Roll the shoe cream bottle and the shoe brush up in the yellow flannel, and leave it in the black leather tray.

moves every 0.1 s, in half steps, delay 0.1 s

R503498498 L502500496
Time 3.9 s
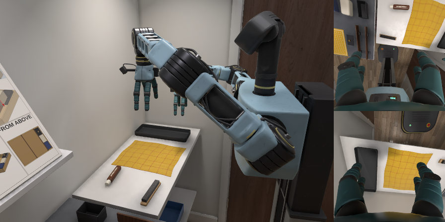C521 R514617550500600500480500402112t519434631i519566631m481566631r481434631e588578562 L478574460500600500520500598112t519566631i519434631m481434631r481566631e508534391

R503494498 L503494498
R503480498e500478500 L502480496e500484503
R503462498e500462500 L503460498e501466504
R503442498e500440500 L502444496e501450504
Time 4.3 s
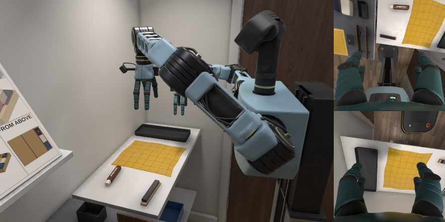C521 R514614550500600500480500402112t519434631i519566631m481566631r481434631e588575562 L478571460500600500520500598112t519566631i519434631m481434631r481566631e508532391

R503434498e502430499 L502436496e502446506
R503438498e502432499 L502438496e501446504
R503442498e502436499 L502442496e499446506
R503450498e500450500 L503450498e497448502
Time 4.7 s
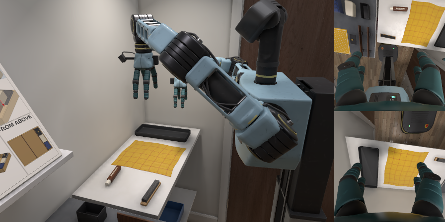C521 R514604550500600500480500402112t519434631i519566631m481566631r481434631e588565561 L478561460500600500520500598112t519566631i519434631m481434631r481566631e509522391

R503464498e498468501 L502466499e497456500
Le497474500
L502492496
hold
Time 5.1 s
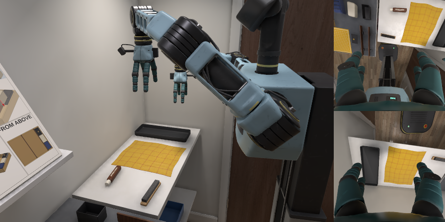C521 R514600550500600500480500402112t519434631i519566631m481566631r481434631e588561562 L478557460500600500520500598112t519566631i519434631m481434631r481566631e508517391

hold
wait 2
R503500498
R501512502500494500500
R498532507498486501500
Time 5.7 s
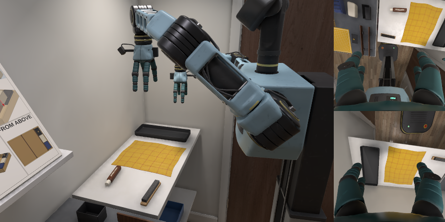C521 R514601550500600500482500402112t519434631i519566631m481566631r481434631e588561562 L479557460500600500520500598112t519566631i519434631m481434631r481566631e508517391

R491558512497474502500e493564498
R484588509497460502500e487594492
R477616502497446502500e477618482
R470638483496434501500e466640468
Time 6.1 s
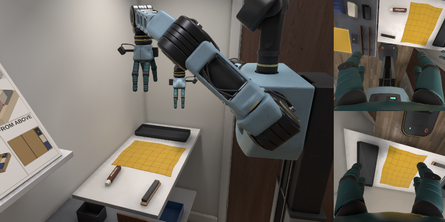C521 R511613552500600497500497400112t519434631i519566631m481566631r481434631e586574561 L479557460500600500520500598112t519566631i519434631m481434631r481566631e508517391

R460654457496422501500e454654449
R451662425497412500500e441658429 L502500496
R443658391498402501500e431654409
R435644361500396503500e425642391
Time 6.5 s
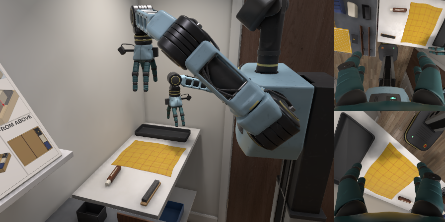C521 R504638544502600494545494411112t519434631i519566631m481566631r481434631e578599551 L478557460500600500520500598112t519566631i519434631m481434631r481566631e508517391

R434620339502392503500e421624379
R434592329504396505500e424602372
R438564329505402506500e429578376
R446538343504414509500e439556386
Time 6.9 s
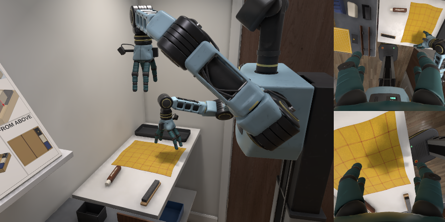C521 R494656518504600496586495450112t519434631i519566631m481566631r481434631e566617532 L478557460500600500520500598112t519566631i519434631m481434631r481566631e508517391

R456520365504428509500e451538405
R469506398504446509500e465524426
R481500434504466505500e478514454
R492498466502484503500
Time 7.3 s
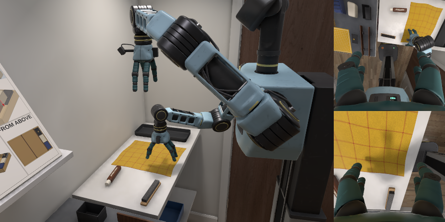C521 R487658500501600500599499483112t519434631i519566631m481566631r481434631e559622519 L478557460500600500520500598112t519566631i519434631m481434631r481566631e508517391

hold
hold
hold
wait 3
R503498498
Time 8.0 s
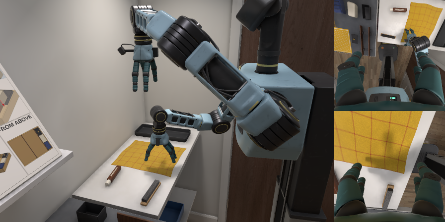C521 R487658499500600500599500484112t519434631i519566631m481566631r481434631e559622518 L478557460500600500520500598112t519566631i519434631m481434631r481566631e508517391

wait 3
B501498499
B504490493
B508477484
B512464476
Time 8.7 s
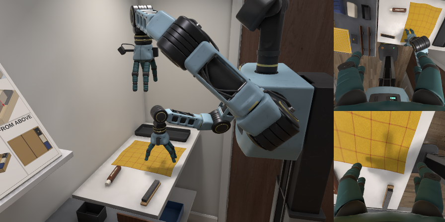C521 R488658502500600501598500483112t519434631i519566631m481566631r481434631e560622523 L478557463500600500521500598112t519566631i519434631m481434631r481566631e507517398

B515454469
B518447465
B518445464
B517447465
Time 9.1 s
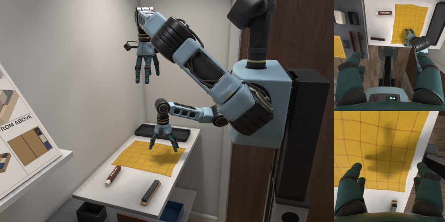C521 R492659534500600500596500473112t519434631i519566631m481566631r481434631e567622548 L479557497500600500530500595112t519566631i519434631m481434631r481566631e501517428

B515454469
B513463475
B509475483
B504489492
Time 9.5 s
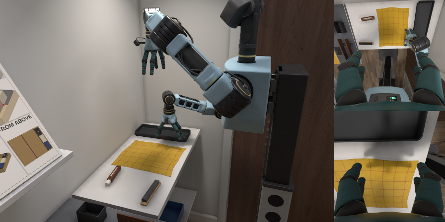C521 R500658562500600500594500465112t519434631i519566631m481566631r481434631e574623566 L484557527500600499539501592112t519566631i519434631m481434631r481566631e499517451

hold
hold
hold
hold
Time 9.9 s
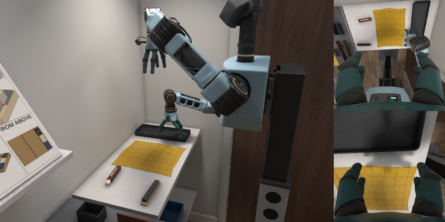C521 R500658561500600500594500465112t519434631i519566631m481566631r481434631e574623566 L484557525500600500539500592112t519566631i519434631m481434631r481566631e499517452

hold
hold
hold
hold
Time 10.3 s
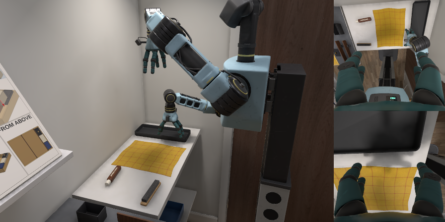C521 R500658563500600500594500465112t519434631i519566631m481566631r481434631e574622567 L484557527500600499539500592112t519566631i519434631m481434631r481566631e499517453

hold
hold
hold
Rt500504500i500495500m500495500r500505500 L500538473500482500500t500495500i500505500m500505500r500495500
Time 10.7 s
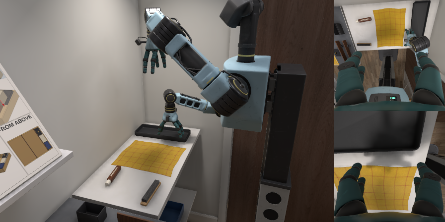C521 R500658562500600500594500465112t519434631i519566631m481566631r481434631e574622567 L484557526500600500539500592112t519566631i519434631m481434631r481566631e499517453

Rt500512500i500488500m500488500r500512500 L498578444500464500500t500488500i500512500m500512500r500488500
Rt500512500i500488500 L494610419500450500500t500488500i500512500m500512500r500488500
Rt500511500i500489500m500489500r500511500 L493622410500446500500t500489500i500511500m500511500r500489500
Rt500511500i500489500m500489500r500511500 L494624409500444500500t500489500i500511500m500511500r500489500e475510416
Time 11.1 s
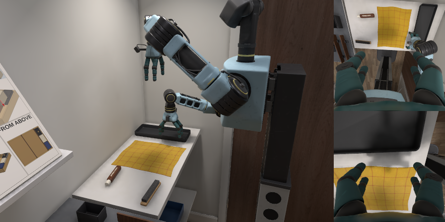C521 R500658562500600500594500465093t519446631i519555631m481555631r481445631e574622567 L483569518500600500521500598093t519554631i519445631m481445631r481555631e494518441

Rt500511500i500489500m500489500r500511500 L495624411500444500500t500489500i500511500m500511500r500489500e481512424
Rt500511500i500489500m500489500r500511500 L497624412500444500500t500489500i500511500m500511500r500489500e485514431
Rt500511500i500489500m500489500r500511500 L497624412500444497500t500489500i500511500m500511500r500489500e486518438
Rt500511500i500489500m500489500r500511500 L494624412500444497500t500489500i500511500m500511500r500489500
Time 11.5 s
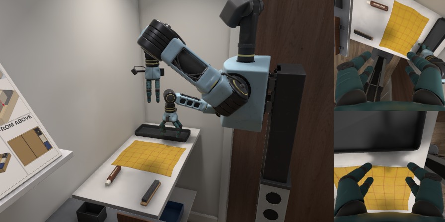C521 R500658562500600500594500465065t519461631i519541632m481542632r481458632e574623567 L482592503499600500485500599064t519539631i519459631m481459631r481542631e492520428

Rt500512500i500489500m500489500r500511500 L494624412499444498500t500489500i500511500m500511500r500489500e479532446
Rt500511500i500489500m500489500r500511500 L495624414500446500500t500495500i500510500m500510500r500490500e468554441
Rt500506500i500494500m500490500r500510500 L495624414500446500500t500496500i500505500m500505500r500495500e462578436
Rt500504499i500494499m500494499r500506499 L495624414500444500500t500497499i500504499m500504499r500496499e463596428
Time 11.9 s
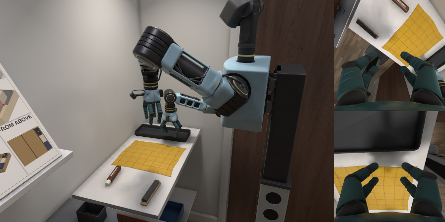C521 R500658562500600500594500465040t519473632i519530632m481529632r481471632e574622567 L480613489500600500455500590044t519530631i519470632m481470632r481531632e487527419

Rt500503499i500496499m500496499r500504499 L495624414500444500500t500491498i500510497m500510497r500490497e469608426
Rt500507499i500489498m500491498r500509498 L495624414498444501500t500499500i500501500m500501500r500498500e478616421
Rt500501500i500497500m500497500r500503500 L495624414498444501500e490620420
Rt500498500m500500501r500500501 L495624414498444501500t500504501e504622419
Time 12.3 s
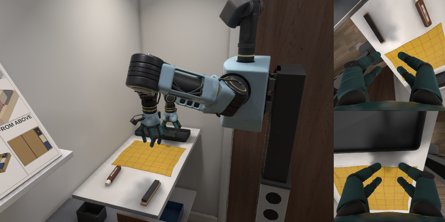C521 R500658562500600500594500465029t519478631i519523630m481523630r481477630e574623567 L479631477501600500433500574035t519525631i519474630m481474630r481526630e483545406

Ri500503501m500503501r500497501 L495626414500444503500e517616420
Re496498501 L495626414500444503500r500501500e525602431
L495618416500446503500e529582443
L499586438498462501500e522556463
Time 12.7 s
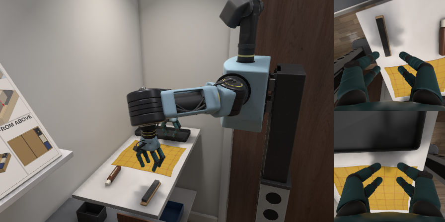C521 R500658562500600500594500465034t519475631i519525631m481524631r481476631e574622567 L478651463500600500413500549041t519528631i519471631m481471631r481528631e486562394

L499546466498478501500e513530480
L500516487e504510495
hold
hold
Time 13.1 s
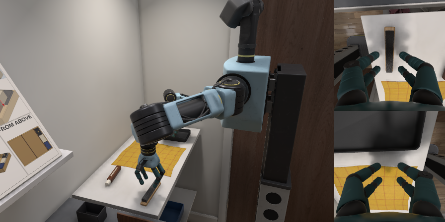C521 R500658562500600500594500465034t519475631i519525631m481525631r481475631e574623567 L477660457500600500407500537041t519528631i519471631m481471631r481528631e488566392

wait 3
L503498500
hold
hold
L504524502
L504548502t500499500i500501500m500501500r500499500
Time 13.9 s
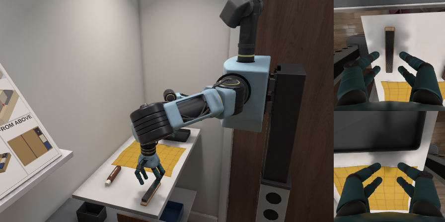C521 R500658562500600500594500465034t519475631i519525631m481525631r481475631e574622567 L477660457500600500407500537041t519528631i519471631m481471631r481528631e488566392

L504564499t500494499i500509498m500509498r500491498
L503560500t500495500i500505500m500505500r500495500
L503542500t500495500i500505500m500505500r500495500
Lt500496501i500504501m500504501r500497501
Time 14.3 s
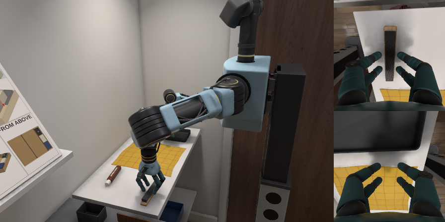C521 R500658562500600500594500465034t519475631i519525631m481525631r481475631e574623567 L478670457500600499407501537030t519523631i519477631m481477631r481523631e486570396

Lt500495500i500505500m500505500r500496500
L502500499t500495500i500505500m500505500r500495500
Lt500494500i500505500m500505500r500495500
Lt500495500i500505500m500505500r500495500
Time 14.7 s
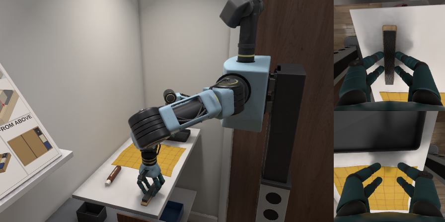C521 R500658562500600500594500465034t519475631i519525631m481525631r481475631e574623567 L478671457500600500407500537019t519517632i519482632m481482632r481518631e486571396

Lt500499500i500502500m500502500r500499500
Lt500492496i500513495m500512495r500488495
Lt500485493i500523489m500523489r500478490
Lt500481491i500529485m500529485r500472486
hold
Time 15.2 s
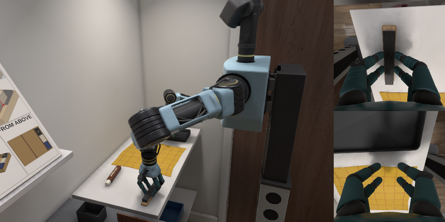C521 R500658562500600500594500465034t519475631i519525631m481525631r481475631e574623567 L478671457500600500407500537016t519515630i519483631m481484631r481516631e486571396

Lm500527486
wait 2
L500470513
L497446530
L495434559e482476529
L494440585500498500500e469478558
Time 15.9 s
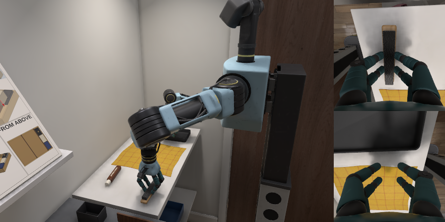C521 R500658562500600500594500465034t519475631i519525631m481525631r481475631e574622567 L477665461500600500407500537016t519515630i519483631m481484631r481516630e485569397

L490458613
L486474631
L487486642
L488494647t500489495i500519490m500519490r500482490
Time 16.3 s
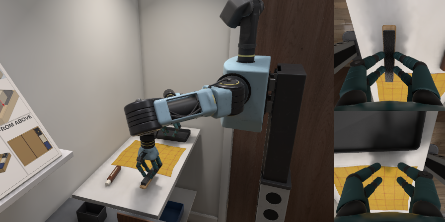C521 R500658562500600500594500465034t519475631i519525631m481525631r481475631e574623567 L475660477500600499407500536000t519506627i519496626m481495627r481505627e479568413

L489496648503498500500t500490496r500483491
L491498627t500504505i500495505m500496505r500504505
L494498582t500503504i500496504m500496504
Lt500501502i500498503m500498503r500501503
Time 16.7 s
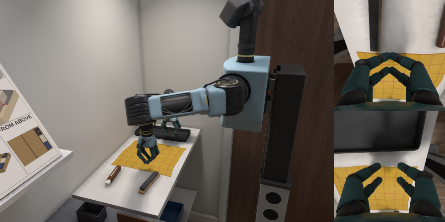C521 R500658562500600500594500465034t519475631i519525631m481525631r481475631e574623567 L473659501501600499407501536000t519509631i519493630m481492630r481508630e477571432

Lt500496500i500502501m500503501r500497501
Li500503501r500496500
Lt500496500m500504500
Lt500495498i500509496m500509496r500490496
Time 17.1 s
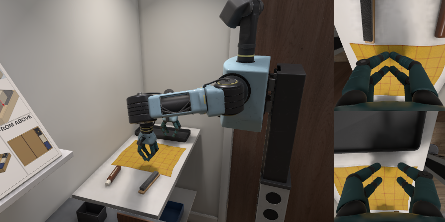C521 R500658562500600500594500465034t519475631i519525631m481525631r481475631e574623567 L472659502500600500407500536000t519507631i519493632m481493632r481507632e477572433

L502498483500502500500t500498498i500506497m500505497r500494497
L507500432500508500500t500505500i500497499m500497499r500503499
L511500379500512500500t500516500i500484500m500484500r500515500
L514500339500516500500t500520500i500478500m500479500r500522500
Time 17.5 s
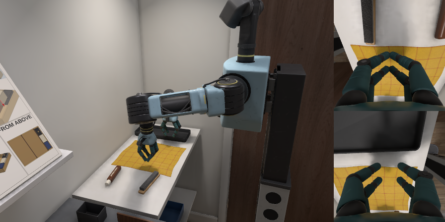C521 R500658563500600500594500465034t519475631i519525631m481525631r481475631e574623567 L473659495500600500408500539005t519512631i519490631m481490631r481510631e477571425

L517500340499516498500t500517500
L514500389499512498500t500509500i500489500m500489500
L509500443
hold
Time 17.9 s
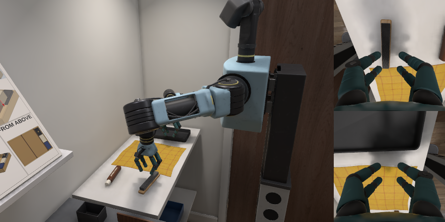C521 R500658562500600500594500465034t519475631i519525631m481525631r481475631e574623567 L475659475500600501411499545039t519528631i519473631m481473631r481527631e481568407

hold
hold
hold
L503498498
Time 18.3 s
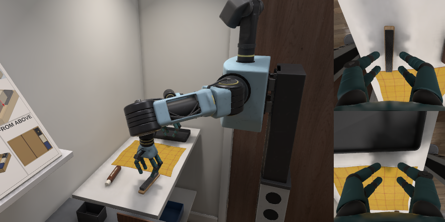C521 R500658562500600500594500465034t519475631i519525631m481525631r481475631e574623567 L475659474500600500411500545040t519529631i519472631m481472631r481528631e481568406

L503506498
L502530499
L502554499t500499500i500501500m500501500r500499500e496520518
L502564499t500494499i500510498m500510498r500490498
